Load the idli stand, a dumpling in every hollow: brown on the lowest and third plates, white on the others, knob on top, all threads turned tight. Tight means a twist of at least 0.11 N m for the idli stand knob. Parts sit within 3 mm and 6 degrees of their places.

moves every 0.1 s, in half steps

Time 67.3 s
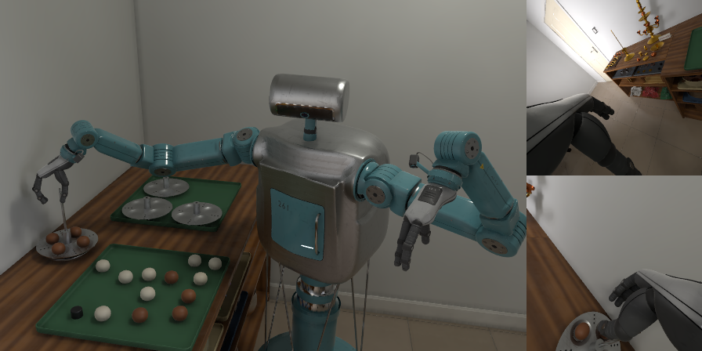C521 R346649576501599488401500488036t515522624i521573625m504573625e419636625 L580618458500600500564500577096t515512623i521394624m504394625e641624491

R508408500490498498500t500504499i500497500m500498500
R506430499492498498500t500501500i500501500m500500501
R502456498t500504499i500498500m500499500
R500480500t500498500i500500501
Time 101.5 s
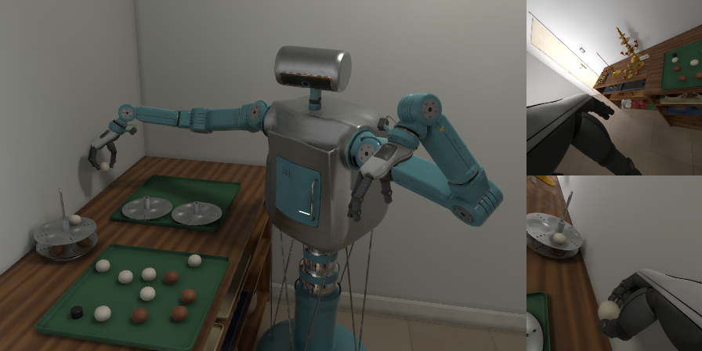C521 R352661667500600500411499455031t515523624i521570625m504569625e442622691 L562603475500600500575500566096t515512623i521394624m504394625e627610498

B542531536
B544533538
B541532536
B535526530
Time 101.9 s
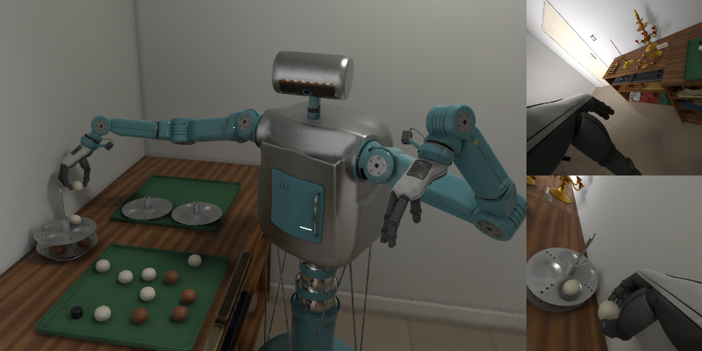C521 R344661625500600500415500447031t515523624i521570625m504569625e430622655 L572604455500600500568500573096t515512623i521394624m504394625e636610484

B525518521
B512509511
hold
hold
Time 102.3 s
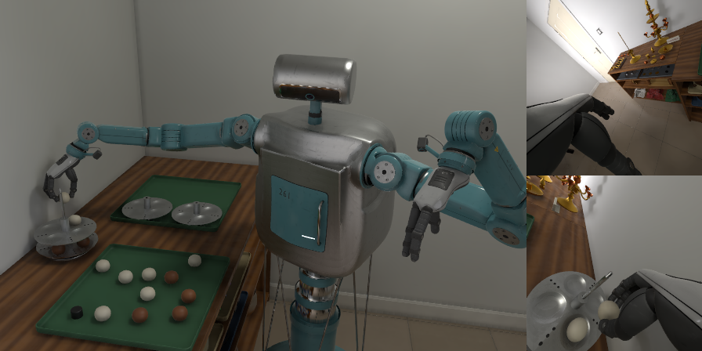C521 R342661602500600500418500442031t515523624i521570625m504569625e427622641 L579604445500600500564500577096t515512623i521394624m504394625e639610478

hold
hold
hold
hold
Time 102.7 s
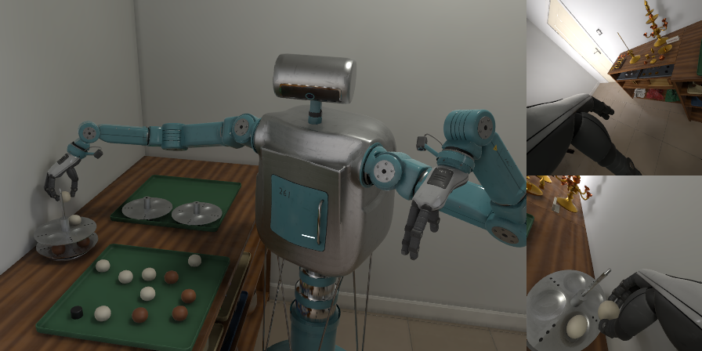C521 R342661603500600500418500442031t515523624i521570625m504569625e427622642 L579604446500600500564500577096t515512623i521394624m504394625e639610479

hold
hold
R489500502
R477502501500502500500
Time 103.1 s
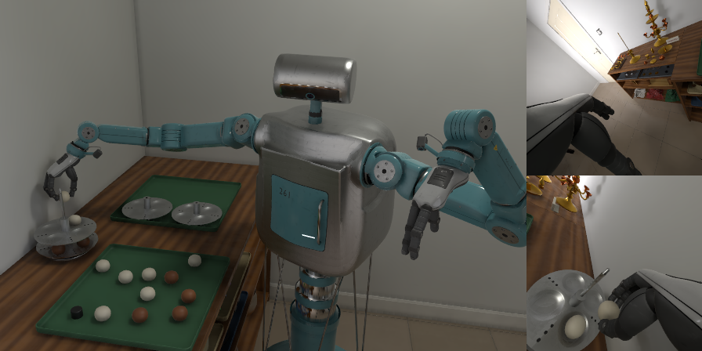C521 R340661603500600500418500442031t515523624i521570625m504569625e427622641 L579604446500600500564500577096t515512623i521394624m504394625e639610479

R462516488500504500500
R455530470500506500500
R463542453500508500500
R479546448502510500500t499504499m501497499
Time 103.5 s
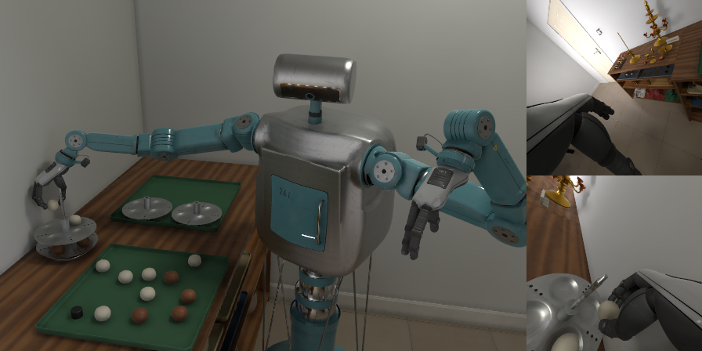C521 R333668597501600500416500446031t515523624i521570625m504569625e422623626 L579604446500600500564500577096t515512623i521394624m504394625e639610479

R491538459502508500500
R495524474500506502500
R497510487
R499504496
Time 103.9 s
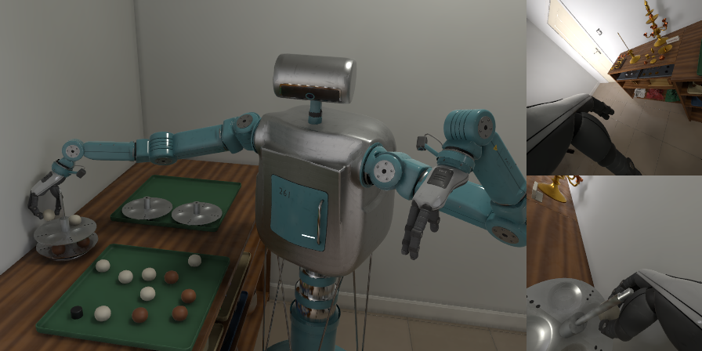C521 R332672592500600500414500450031t515523624i521570625m505569625e421625620 L579604446500600500564500577096t515512623i521394624m504394625e639610479

hold
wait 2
R502508500
R502518502
R500534502
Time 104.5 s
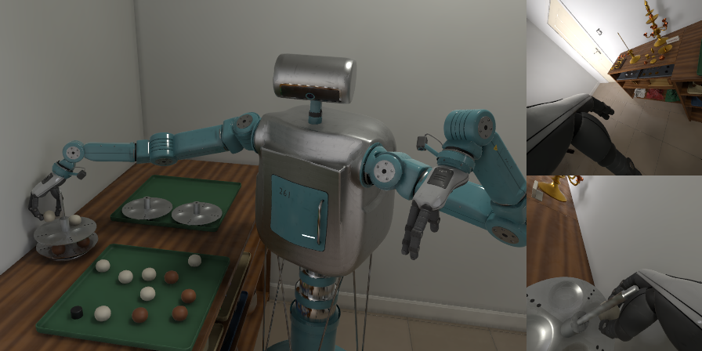C521 R332674592500600500414499450031t514523624i521570625m505569625e422626620 L579604446500600500564500577096t515512623i521394624m504394625e639610479

R500544502
R502538500
R502526500t501503500m500498500
R500514500t500501500i500499500m500499500
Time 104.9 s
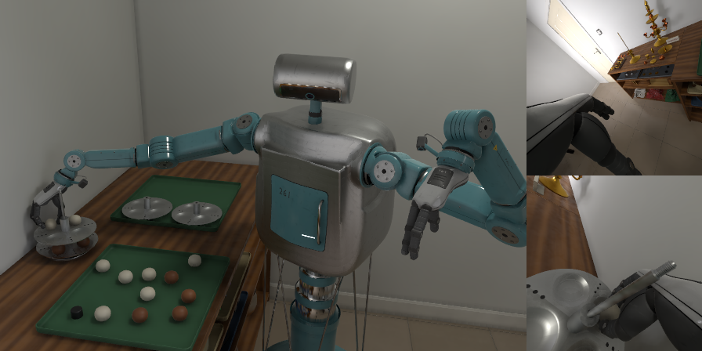C521 R332682592500600500414499449031t515523624i521570625m505569625e422628618 L579604446500600500564500577096t515512623i521394624m504394625e639610479

Rt500499500i500501500m500501500
Rt500499500i500502500m500502500
R500498500t500498500i500503500m500502500
R500484500t500498500i500503500m500503500
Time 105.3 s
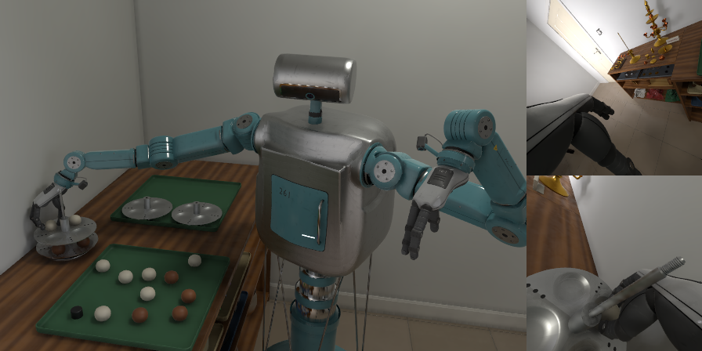C521 R332682592500600500414499449034t515521624i521571625m505570626e422628618 L579604446500600500564500577096t515512623i521394624m504394625e639610479

R501466504t500495500i500505500m500507500
R509444524500492498500
R518434547500484498500i500503500
R531450572500474500500
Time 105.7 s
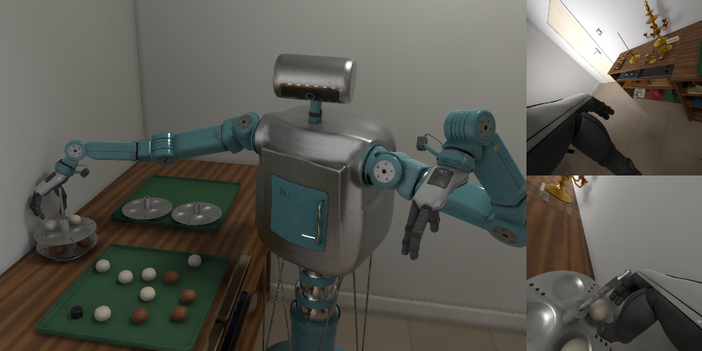C521 R333674595500600500416500446044t515517624i521576625m505577626e422626625 L579604446500600500564500577096t515512623i521394624m504394625e639610479

R546476582500468500500
R556494563500466500500e531488593
R562502534500468500500
R565506512498470498500e534492567
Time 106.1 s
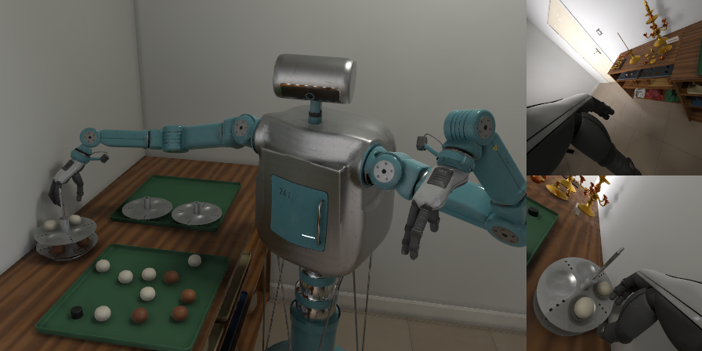C521 R344669609499600501431500427045t514517624i521577625m505578626e429623644 L579604446500600500564500577096t515512623i521394624m504394625e639610479

R568508498498472498500e534512550
R570510489498474498500e536526541
R578512482500472498500
R590514473500468500500
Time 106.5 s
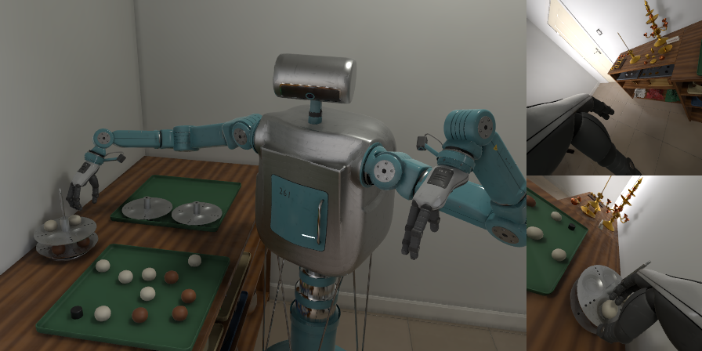C521 R359671607500600500447500415045t514517624i521577625m505578626e436627653 L579604446500600500564500577096t515512623i521394624m504394625e639610479

R600516463500466500500
R606516458500464498500
R606516454500464498500
R607516452498464498500
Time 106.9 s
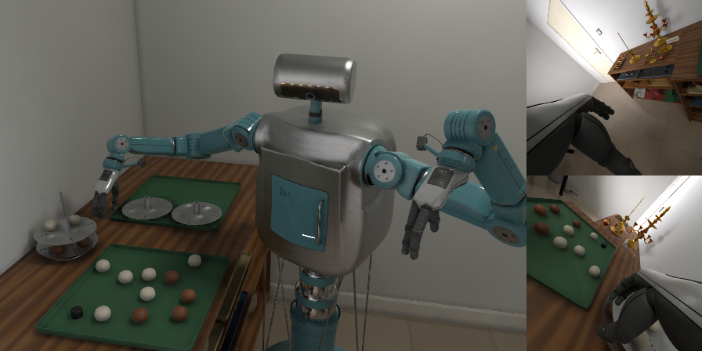C521 R381674599499600501471500404045t514516624i521577625m505578626e445636658 L579604446500600500564500577096t515512623i521394624m504394625e639610479

R607516450498464498500
R607518450498464498500e526518512
R607518450498464498500
R605518449500464498500
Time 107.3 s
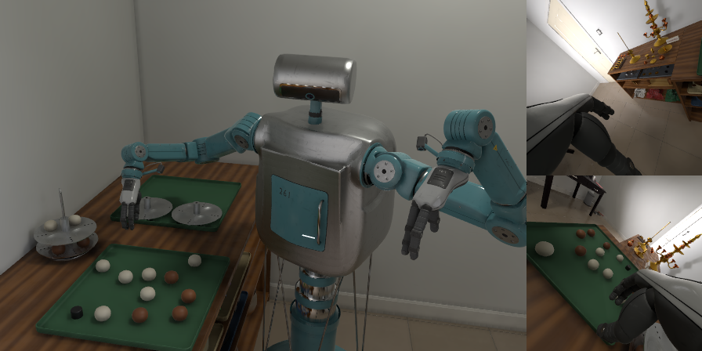C521 R403677588500600500496500400045t514516624i521577625m505578626e451641661 L579604446500600500564500577096t515512623i521394624m504394625e639610479

R603516451500466498500
R602516453498466498500
R593514457498470498500
R568510468498476498500
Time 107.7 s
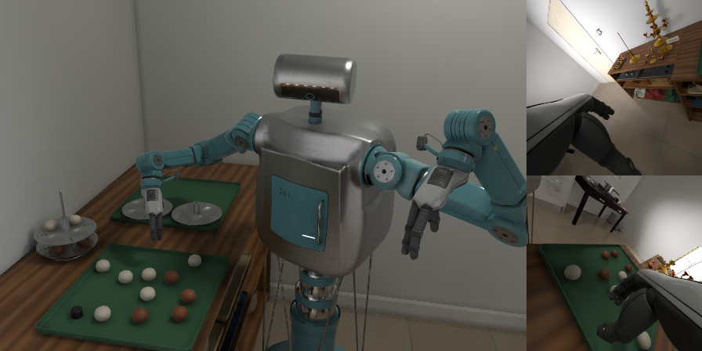C521 R422680580500600500518500402045t514516624i521577625m505578626e453643661 L579604446500600500564500577096t515512623i521394624m504394625e639610479

R541506480500486500500
R518504492500494500500
hold
hold
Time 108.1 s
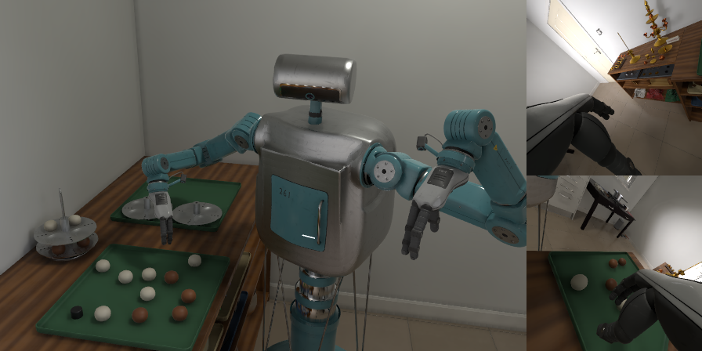C521 R430681576500600501527501404045t514516624i521577625m505578626e453643661 L579604446500600500564500577096t515512623i521394624m504394625e639610479

hold
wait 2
R498500500
hold
hold
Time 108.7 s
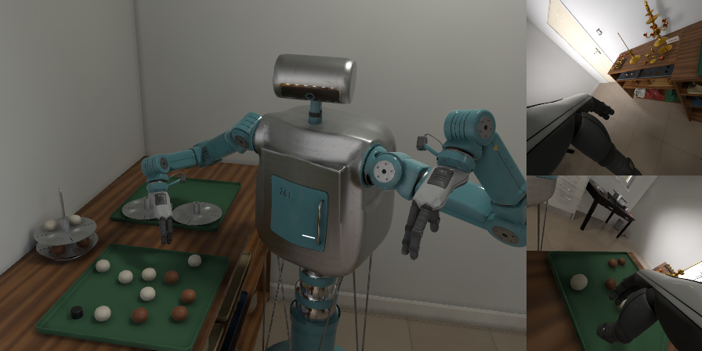C521 R429681576500600500526500404045t514516624i521577625m505578626e453643661 L579604446500600500564500577096t515512623i521394624m504394625e639610479

hold
B496505500
B489517500
B482531499
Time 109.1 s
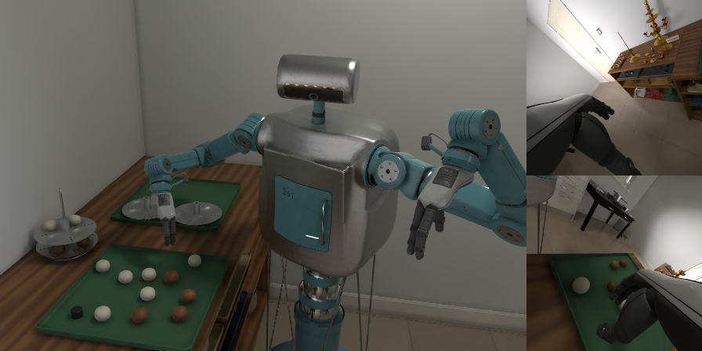C521 R434682576500600500526500404045t514516624i521577625m505578626e456643660 L583604445500600500564500577096t515512623i521394624m504394625e643610478

B478539499
B478538499
B482529500
B490515500
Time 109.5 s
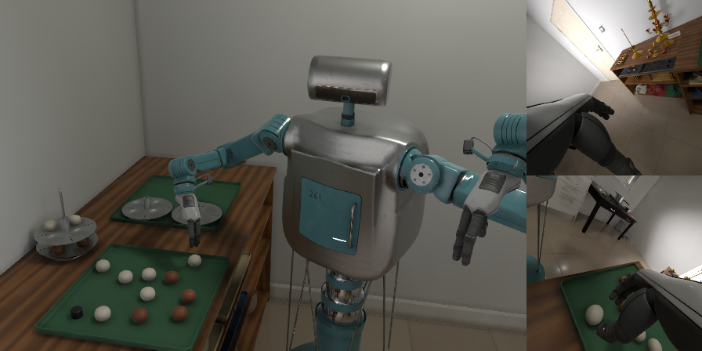C521 R452681573500600500526501403045t514516624i521577625m505578626e474643657 L602604442500600500564500577096t515512623i521394624m504394625e660610475

hold
hold
hold
hold
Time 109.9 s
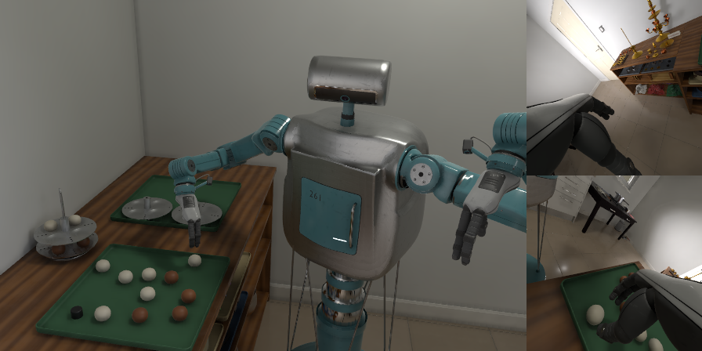C521 R451682573500600500526500403045t514516624i521577625m505578626e475643657 L600604442500600500564500577096t515512623i521394624m504394625e661610475

hold
hold
R501514494
R503530488
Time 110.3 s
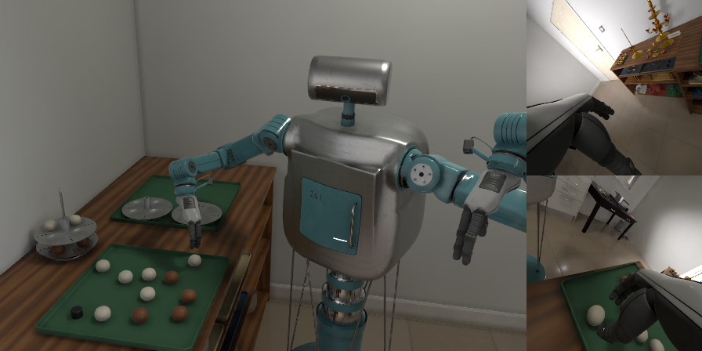C521 R452683572500600500526500403045t514516624i521577625m505578626e475643657 L601604442500600500564500577096t515512623i521394624m504394625e661610475

R504554482
R504572482t501504500i500497500m500497500
R503566488t501506500i500495500m500494500
R501546496i500495500
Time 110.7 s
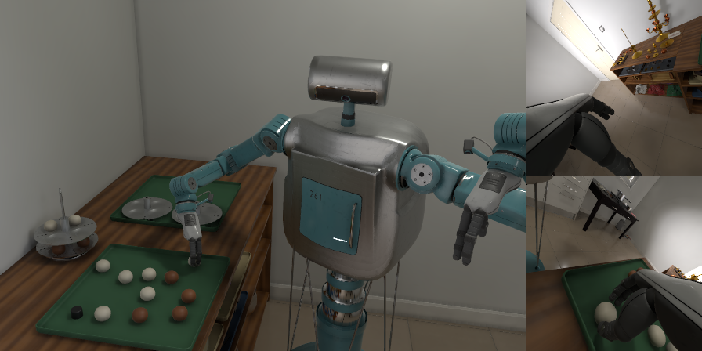C521 R452695569500600501526500403040t515519624i521574625m505575626e476647655 L601604442500600500564500577096t515512623i521394624m504394625e661610475

R500522500t500505500i500495500m500494500
R500508502t500499500i499500500m500494500
R499502504t500501500i500499500m500499500
Rt500505499i500497499m500499499
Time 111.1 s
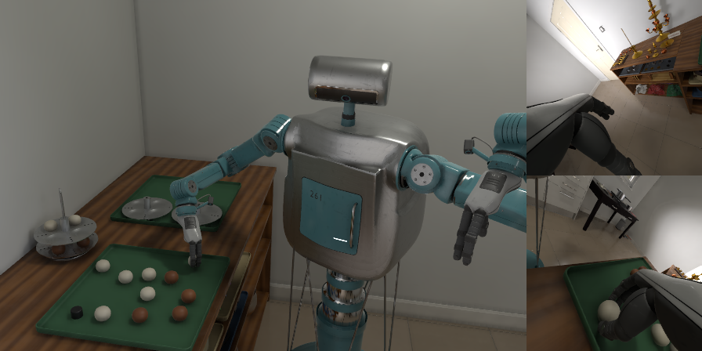C521 R452698570500600500526500403036t515520624i521572626m504571626e476648654 L601604442500600500564500577096t515512623i521394624m504394625e661610475

Rt500507499
R500498500t500505499
R500484500m500498500
R496466499
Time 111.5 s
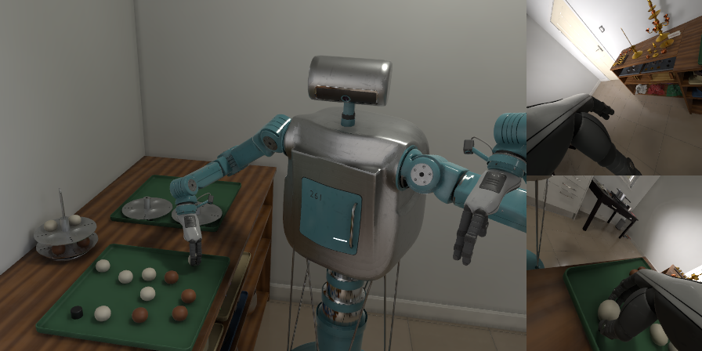C521 R452697570500600500526500403034t515522624i521571625m504571625e476647655 L601604442500600500564500577096t515512623i521394624m504394625e661610475

R483440494500504500500
R464422488500508500500
R437426480500514500500
R411442474500518500500
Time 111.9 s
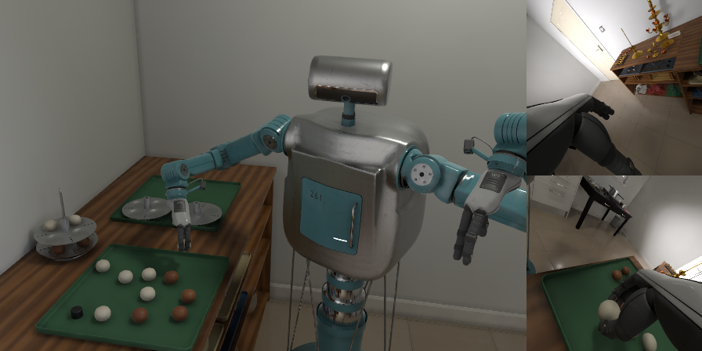C521 R445683568500600500521500402034t515522624i521571625m504571626e469642653 L601604442500600500564500577096t515512623i521394624m504394625e661610475

R398458471500522500500
R394468469498524500500
R392472468498524500500t501504500i500497500m500498499
R392474468500524500500
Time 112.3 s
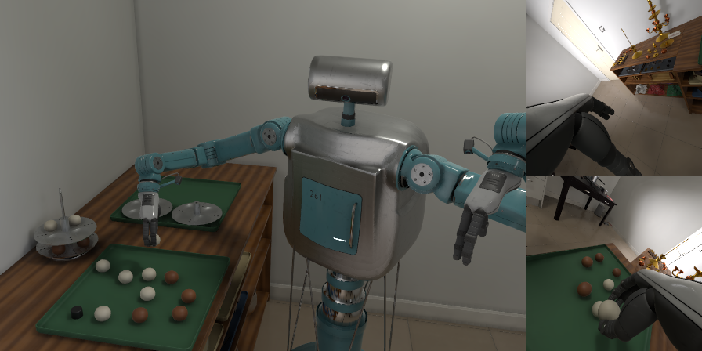C521 R420675561501600500502500400033t515522624i521571625m505570625e458637643 L601604442500600500564500577096t515512623i521394624m504394625e661610475

R396476469500524502500
R404478471500522502500t500505499i499496499
R427482478500516502500t500506499m500498500
R452488485500510502500
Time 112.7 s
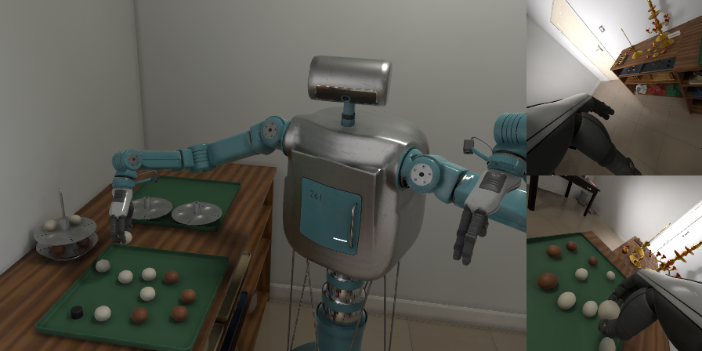C521 R402670556501600500489500401032t515523624i521570625m504570625e451637630 L601604442500600500564500577096t515512623i521394624m504394625e661610475

R477496493
hold
R500500498
hold
hold
